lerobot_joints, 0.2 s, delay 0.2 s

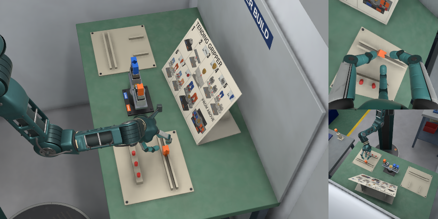R joints 36 11 94 46 -85 72, 514 -204 113, 48 -22 -85, -43 -90 -1, 37, tips 0 -27 153, 23 13 152, -24 14 153. Torso joints 820. Base. Camera -92 -925 1548, 39 46 -80, 78 -63 2
{"j1.pos": 36.5, "j2.pos": 11.4, "j3.pos": 94.3, "j4.pos": 45.6, "j5.pos": -84.7, "j6.pos": 71.9, "grip.pos": 25, "thumb_x.pos": 0.0, "thumb_y.pos": -26.6, "thumb_z.pos": 152.7, "index_x.pos": 23.2, "index_y.pos": 13.4, "index_z.pos": 152.4, "middle_x.pos": -23.7, "middle_y.pos": 13.7, "middle_z.pos": 152.9, "t1.pos": 820.1, "forward.pos": 0.0, "left.pos": 0.0, "turn_left.pos": 0.0}

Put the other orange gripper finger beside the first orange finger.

{"j1.pos": 35.5, "j2.pos": 16.2, "j3.pos": 88.8, "j4.pos": 43.7, "j5.pos": -88.2, "j6.pos": 76.2, "grip.pos": 25, "thumb_x.pos": 0.0, "thumb_y.pos": -26.8, "thumb_z.pos": 152.8, "index_x.pos": 23.7, "index_y.pos": 14.2, "index_z.pos": 152.3, "middle_x.pos": -24.1, "middle_y.pos": 14.0, "middle_z.pos": 152.8, "t1.pos": 820.1, "forward.pos": 0.0, "left.pos": 0.0, "turn_left.pos": 0.0}
